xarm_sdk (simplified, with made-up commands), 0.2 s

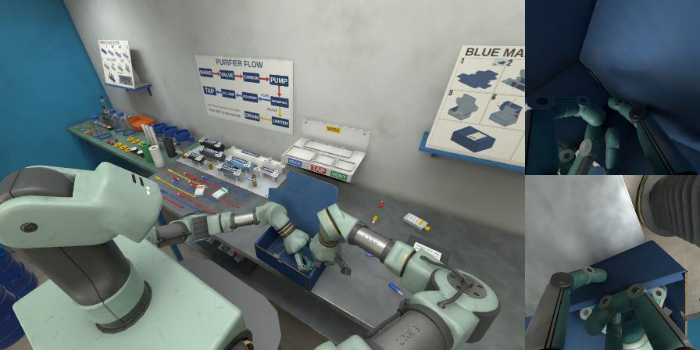R 479 -103 64, 7 12 -99, -51 86 7, 18, tips 0 -18 141, -19 -9 89, -8 9 146. L 482 -91 23, -11 -80 -59, 19 57 -80, 10, tips 0 1 148, 17 -9 109, -17 -9 108. Base. Camera 22 -254 784, 63 50 -59, 57 -82 -8
right.set_servo_cartesian([478.8, -102.9, 64.4, 176.0, 6.9, -149.6])
right.set_gripper_position(108)
right.move_thumb(0.0, -17.9, 141.0)
right.move_index(-19.2, -9.2, 88.7)
right.move_middle(-8.0, 8.6, 146.0)
left.set_servo_cartesian([482.3, -91.5, 23.4, -126.5, 5.0, 168.3])
left.set_gripper_position(61)
left.move_thumb(0.0, 1.1, 148.4)
left.move_index(16.7, -9.3, 108.5)
left.move_middle(-16.6, -9.3, 108.1)
base.move(0.0, 0.0, 0.0)

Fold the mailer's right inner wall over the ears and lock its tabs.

right.set_servo_cartesian([477.9, -100.9, 59.6, 176.1, 6.4, -149.6])
right.set_gripper_position(87)
right.move_thumb(0.0, -17.8, 140.4)
right.move_index(-11.7, -11.7, 99.9)
right.move_middle(-7.9, 8.1, 145.7)
left.set_servo_cartesian([482.0, -94.7, 28.2, -123.7, 5.6, 168.5])
left.set_gripper_position(109)
left.move_thumb(0.0, -12.8, 137.0)
left.move_index(16.9, -9.4, 108.6)
left.move_middle(-16.3, -9.4, 108.3)
base.move(0.1, 0.0, 0.0)
